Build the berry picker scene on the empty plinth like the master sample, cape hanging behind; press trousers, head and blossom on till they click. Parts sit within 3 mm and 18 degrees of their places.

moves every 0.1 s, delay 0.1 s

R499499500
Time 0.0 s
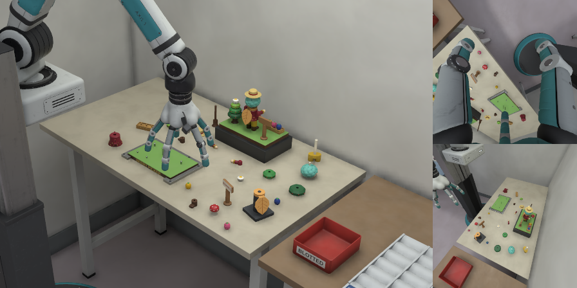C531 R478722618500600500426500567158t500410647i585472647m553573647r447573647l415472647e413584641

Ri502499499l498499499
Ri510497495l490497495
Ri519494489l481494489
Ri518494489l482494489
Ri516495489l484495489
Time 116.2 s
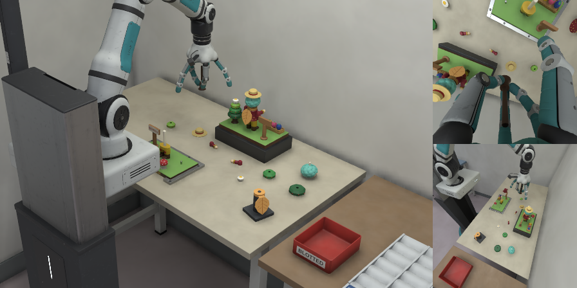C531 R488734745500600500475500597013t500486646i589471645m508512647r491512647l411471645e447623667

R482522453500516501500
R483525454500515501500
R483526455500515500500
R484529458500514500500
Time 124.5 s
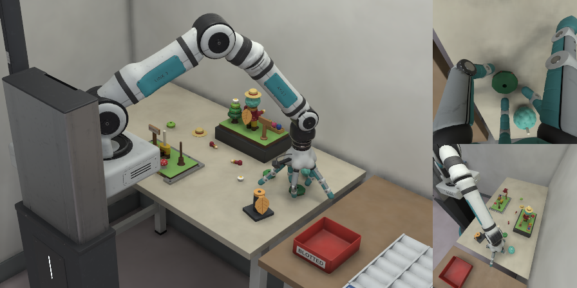C531 R567788671500600500532500595067t500459647i611464631m524533647r476534647l387463629e498653649

Rt500502499m498498499r501498499
Rt500505498i500500499m497496498r503496498l503501502
Rt500509496i497501503m496494497r504494497l506502505
R500499500t500510496i494502505m495493497r505493497l506502505
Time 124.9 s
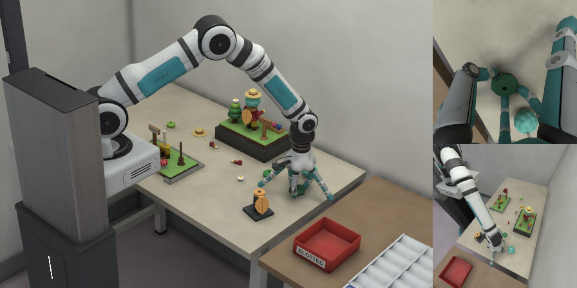C531 R567789671500600500532500595052t500466646i611464631m520527646r480528646l388463630e498654649

Rt500509497i494502505l506502505
R499499500i494502504l506502505
Ri494502504l506502504
Ri495501503l506502504
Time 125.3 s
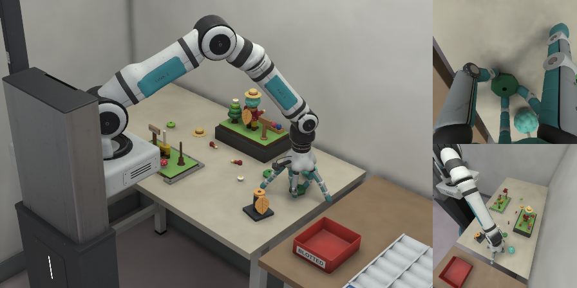C531 R567789671500600500532500595049t500468646i603466637m519526646r481527646l395466636e498654649

Ri493502504l506502504
Ri493502504l506502504
Rl507502504
R499497499i495502503l507502504
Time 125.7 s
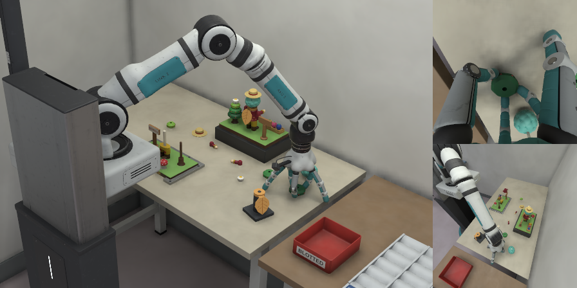C531 R567789671500600500532500595049t500468646i596469642m519526646r481527646l402468640e498654649

R499489500l506502503
R496479501
R484474505
R470473510
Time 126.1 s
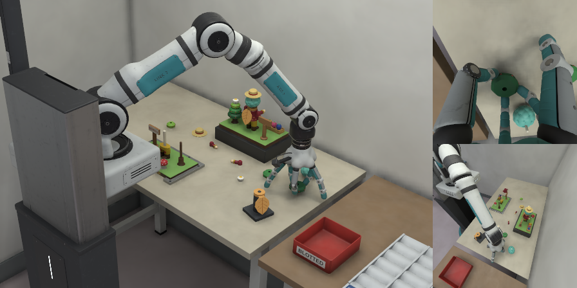C531 R566784672500600500532500595049t500468646i591470645m519526646r481527646l410470644e497650649

R459474515
R453477517499501500500
R451480517
R451481517
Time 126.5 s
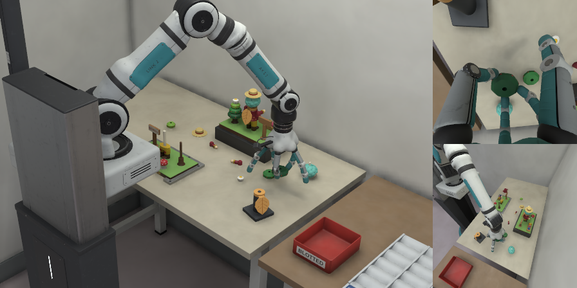C531 R550774677501600500533500594049t500468646i591471645m519526646r481527646l410470644e484637650

R451481518501501501500
R450482518
R450483517
R450484517
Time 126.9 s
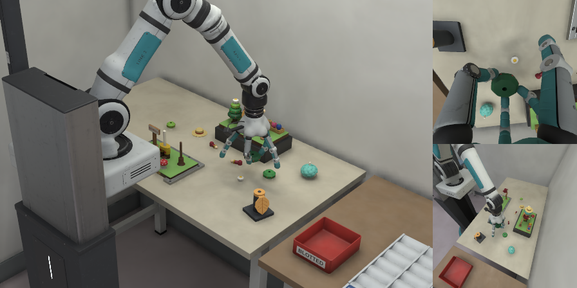C531 R528766685501600500534500594049t500468646i591471645m519526646r481527646l410470644e470626651

R450485518500501501500
R450486518
R450487518
R449488518500501501500
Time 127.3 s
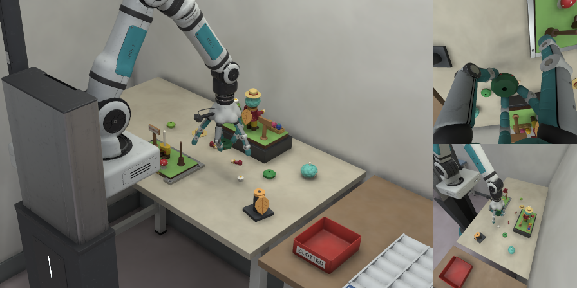C531 R505759693501600500535500594049t500468646i591471645m519526646r481527646l410470644e455619651

R449490518
R451493518
R457500515
R465509512
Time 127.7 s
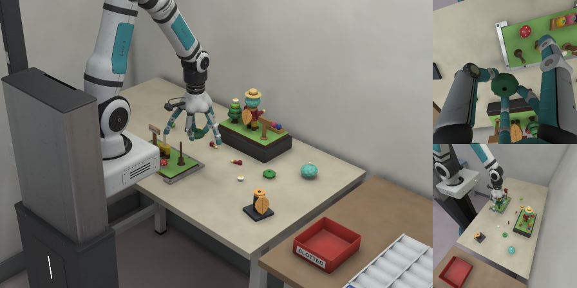C531 R483755701501600499536501593049t500468646i591471645m519526646r481527646l410470644e443615649

R480515507
R493516502
R499510500m495495498r504492498
R500502499501501500500
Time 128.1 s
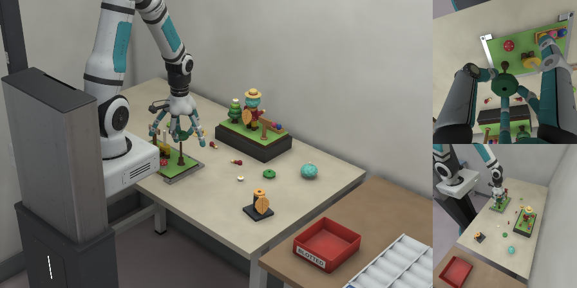C531 R472761705500600499536501593049t500468646i591471645m519526646r481527646l410470645e442616653

R500499499
hold
hold
hold
R501499498
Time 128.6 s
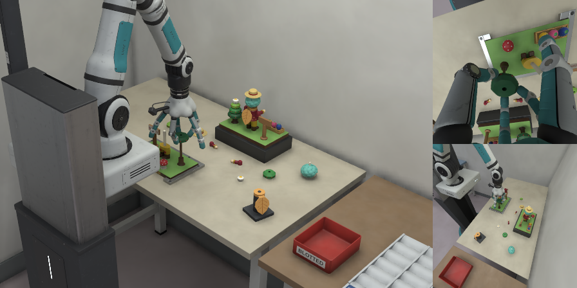C531 R472762705500600500537500593049t500468646i591471645m518527646r480527647l410470645e442616654

R502499498
R501499498
Rm496494498r506493497
hold
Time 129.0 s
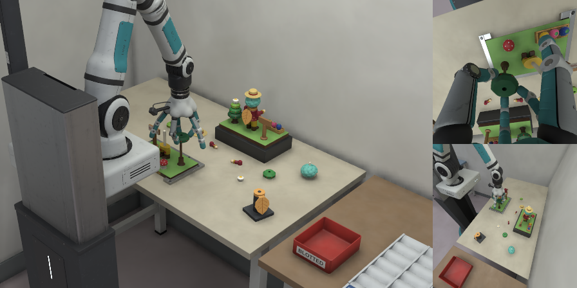C531 R473762705500600500537500593049t500468646i591471645m518527646r480527647l410470645e442616654

hold
hold
R499500498
R499501498
R499502498
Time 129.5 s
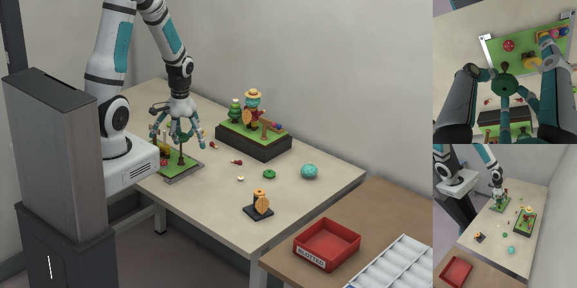C531 R473762705500600500537500593049t500468646i591471645m519526646r481527647l410470645e442616654

R500503498
R500503499
R500502499
R500501499
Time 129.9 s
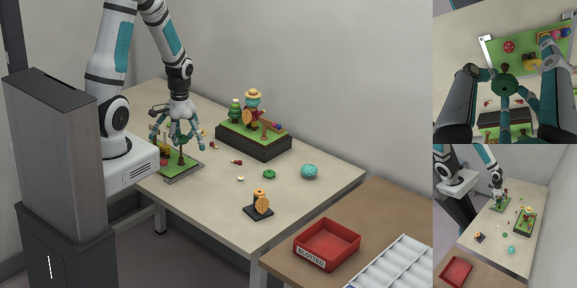C531 R472763705500600500537500593049t500468646i591471645m519526646r481527647l410470645e443617655

R500501498
R501502498
R501503499
R500503499
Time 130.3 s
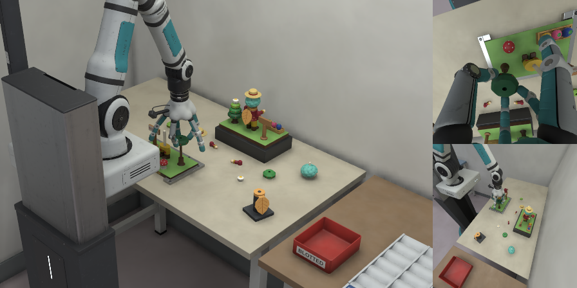C531 R472764705500600500537500593049t500468646i591471645m519526646r481527647l410470645e444617656

R500504499
R500504499
R500504499
R500504498
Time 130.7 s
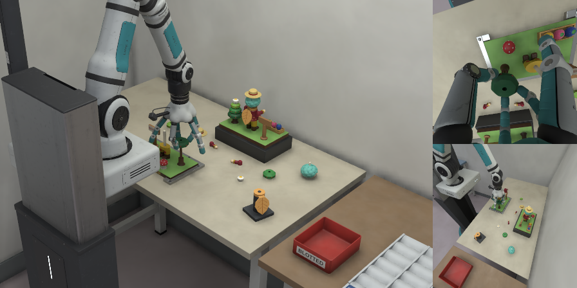C531 R472767705500600500537500593049t500468646i591471645m519526646r481527647l410470645e444618657

R500505498
R500505498
R500504499
R500504499r505492496
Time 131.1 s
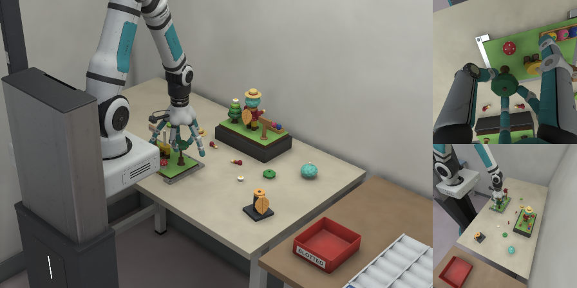C531 R472769705500600500537500593049t500468646i591471645m519526646r481527647l410470645e446619659

R500504499
R500505499
R500505499
R500504499
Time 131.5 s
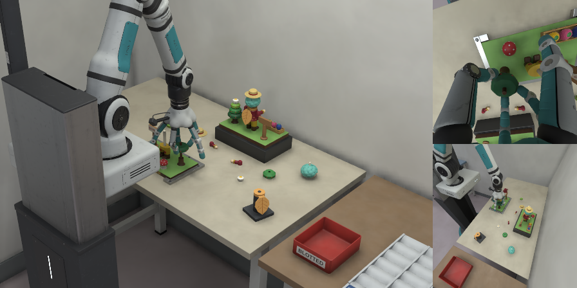C531 R472771705500600500537500593049t500468646i591471645m519526646r481527646l410470645e447620661

R500504498
R500504498
R500504498
R501504499
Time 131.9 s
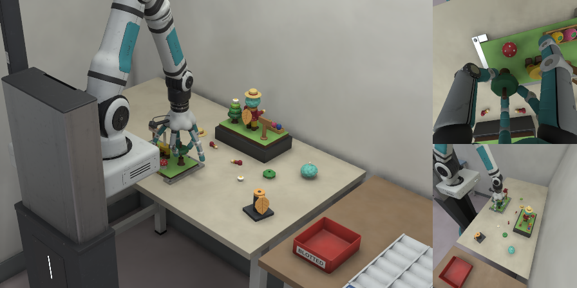C531 R472774705500600500537500593049t500468646i591471645m519526646r481527646l410470645e448621663

R501505499
R500505499
R500504498
R500504498
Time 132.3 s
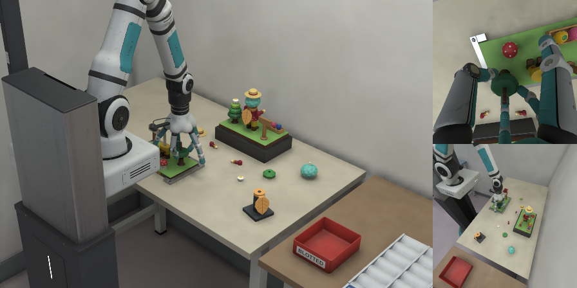C531 R472776705500600500537500593049t500468646i591471645m519526646r481527646l410470645e449623665

R500504498
R500504499
R500503499
hold
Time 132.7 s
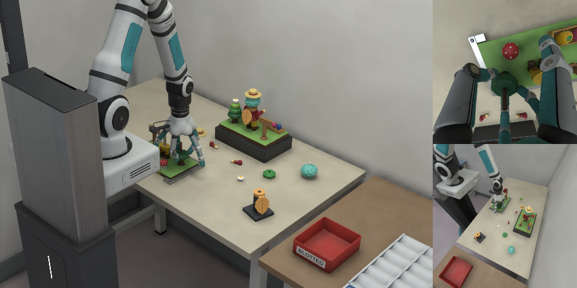C531 R472778705500600500537500593049t500468646i591471645m519526646r481527646l410470645e450624667

hold
hold
R500500498t500504499m498497499r502496499
R500501499t500501500m500499500r500499500
Rt500499500m500501500r500501500
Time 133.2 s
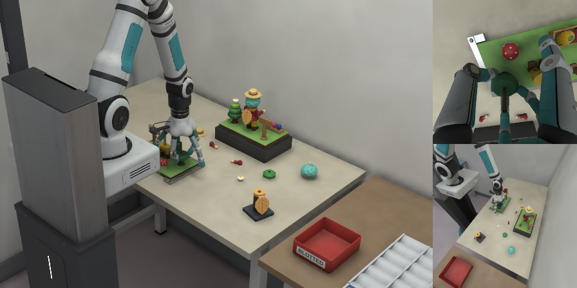C531 R472779705500600500537500593049t500468646i591471645m519526646r481527646l410470645e450624667

Rm501501500r500501500
Rt500499500m501501500r500501500
R500498498m501501500r499501500
R500491498t500495500i501500499m503504500r497504500l499500499
R501482498500499500500t500492500i511496493m505507500r495506500l489497494
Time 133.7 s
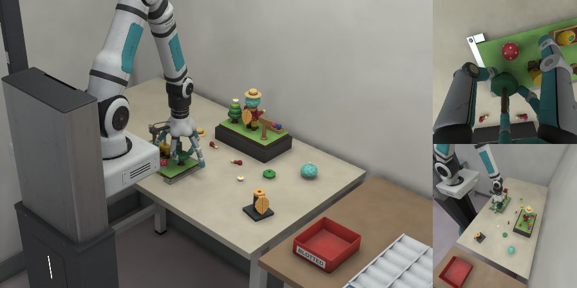C531 R472779705500600500537500593053t500466647i591471645m520527647r480528646l410470645e450624667

R506473498500496500500i516495490l484495490
R513469497500491500500i513496492l486496491
R526476495500481500500i512496491l490497493
R538487493500472500500i508497493l493498495
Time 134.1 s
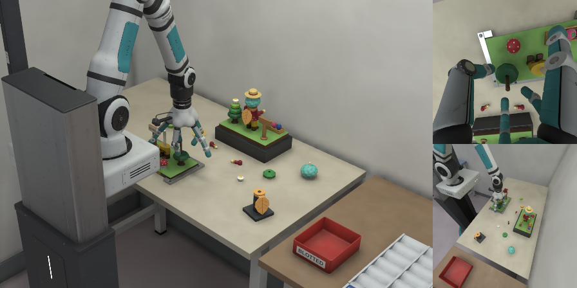C531 R475769704500600500530500595068t500458647i604466637m525534647r475534646l397466637e447619659

R543494493500469500500l495498496
R543496492500469500500l495498496
R542497492500469500500i502499498
R542498492500469499500
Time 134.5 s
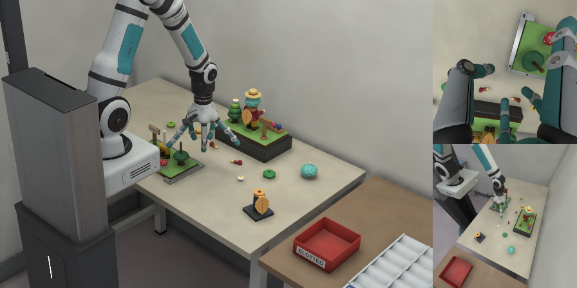C531 R493765702500600500485500599069t500458647i611464631m525534647r475534646l389464631e453620656

R543500492500468499500
R542501492500468499500
R542502492500469499500i501500499
R542503492500469499500
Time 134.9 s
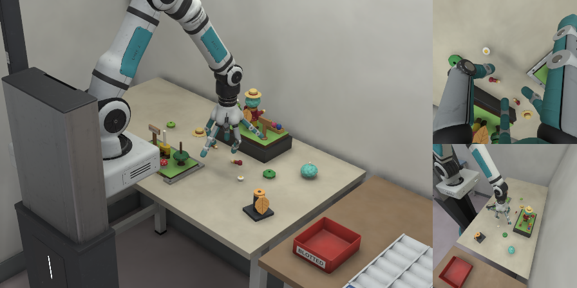C531 R512765699500600500441500580069t500458647i612463630m525534647r475534646l387463629e462624656

R542504493500469500500
R542506493500469500500
R542510492500469499500
R539515492500470499500
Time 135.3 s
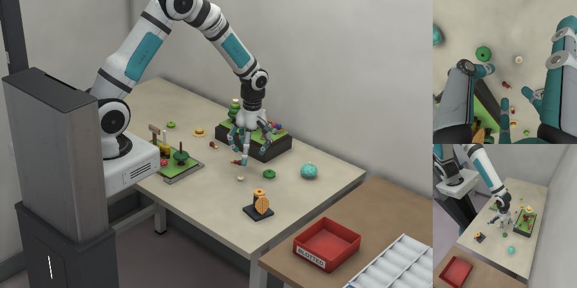C531 R531767696499600500410499544069t500458647i611464631m525534647r475534646l387463629e473631657

R529524494500477499500
R519530497500486499500
R509527498500493499500
R503520499501497499500
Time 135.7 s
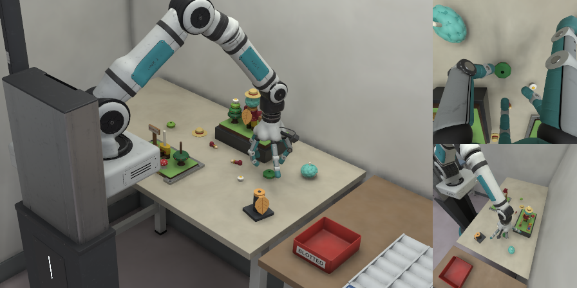C531 R545778694499600500401499510069t500458647i611464631m525534647r475534646l387463629e484641659

R500510499
hold
hold
hold
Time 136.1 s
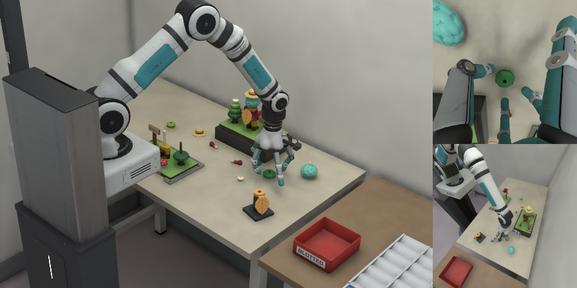C531 R546783694500600501400500507069t500458647i611464631m525534647r475534646l387463629e487644660

hold
hold
R499499500
R498499500
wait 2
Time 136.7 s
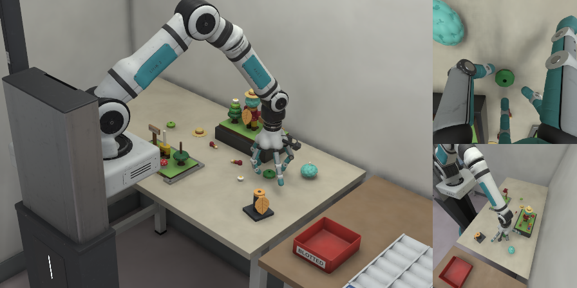C531 R546783694500600500400500507069t500458647i611464631m525534647r475534646l387463629e487644660

hold
R501506499t500503500m498497500r502497500
R501512499499500500500t500507500m496494500r504495500
R500513499t500510500m494492500r506492500
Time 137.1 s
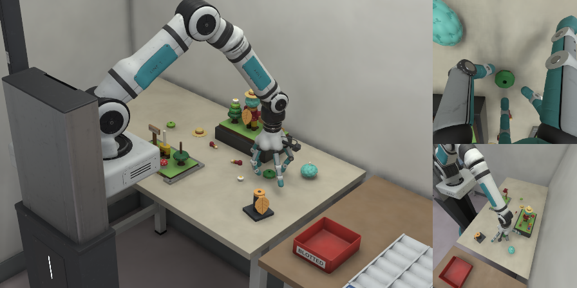C531 R546785694500600500400500508066t500459647i611464631m524533647r476533646l387463629e487645660

R500510500t500511500m493491500r506491500
R500505500t500511500m493491500r507491500
Rt500502499m499499499r501499499
Rt500505498i500500499m497496498r503496498l502501501
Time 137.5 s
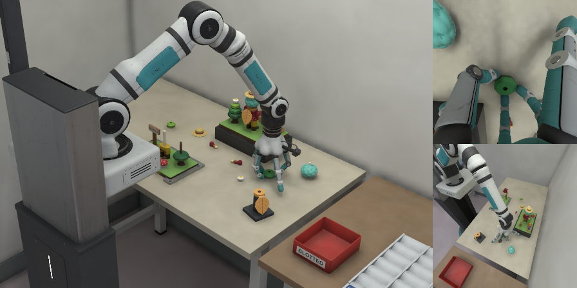C531 R546789694500600499400500508042t500472647i611464631m517524647r483524647l387463629e489648662

Rt500508496i497501503m495494497r504494497l505502504
Rt500510496i494502505m494492497r505493497l506502505
Ri494502505m495493497l506502505
Ri494502504l506502505
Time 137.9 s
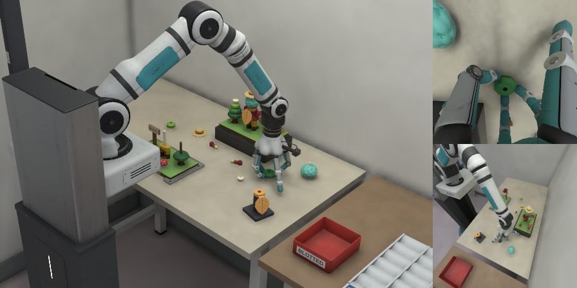C531 R546789694500600500400500508040t500473646i606465635m516523646r483523646l392465633e489648662

Rt500508497i495502504l506502505
Ri495502503l506502504
Ri495502503l506502504
Ri497501502l506502504
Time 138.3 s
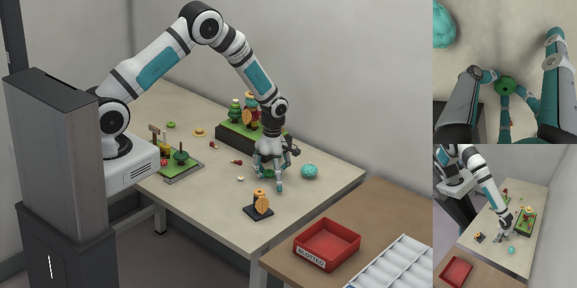C531 R546789694500600500400500507040t500473646i599468640m516523646r483523646l400467639e489648662

Ri495501503l507502504
R499498499
R499490499
R499480499l504501502
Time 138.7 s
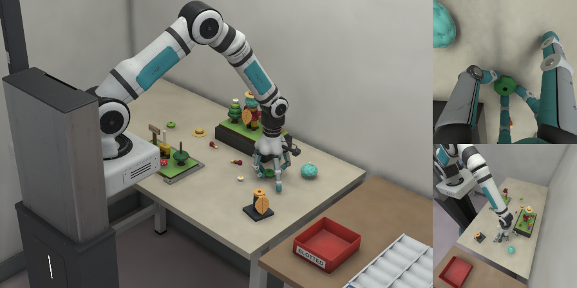C531 R546788694500600499400500508040t500473646i594469643m516523646r483523646l407470643e489648662

R498468500
R496460500500499500500
R495453500
R494449500500499501500
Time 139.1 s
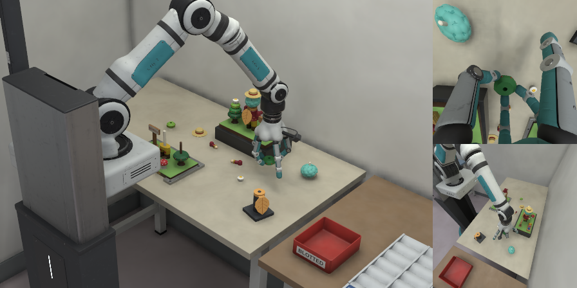C531 R545774694501600500400501507040t500473646i594469643m516523646r483523646l410470645e484640659

R494448500500499501500
R492450501500498500500
R481456502500496500500
R469466504500494501500
